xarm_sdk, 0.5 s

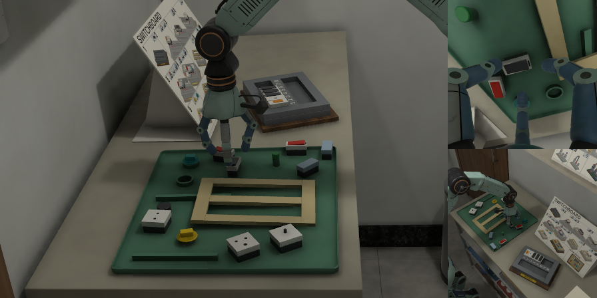R 516 -70 58, 0 1 -100, 81 59 0, 61, tips 0 -39 146, 33 19 146, -33 19 146. Base. Camera 293 1327 770, 15 -88 -45, -99 -12 -9
arm.set_servo_cartesian([516.4, -69.8, 57.9, 179.9, -0.3, 126.1])
arm.set_gripper_position(365)
arm.move_thumb(0.0, -39.3, 146.3)
arm.move_index(33.0, 19.2, 146.2)
arm.move_middle(-33.0, 19.2, 146.3)
base.move(0.0, 0.0, 0.0)

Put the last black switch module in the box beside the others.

arm.set_servo_cartesian([527.1, -77.7, 66.7, 179.8, -0.4, 144.0])
arm.set_gripper_position(391)
arm.move_thumb(0.0, -41.1, 146.2)
arm.move_index(35.0, 20.7, 145.9)
arm.move_middle(-35.1, 20.6, 146.2)
base.move(0.1, -0.1, 0.0)
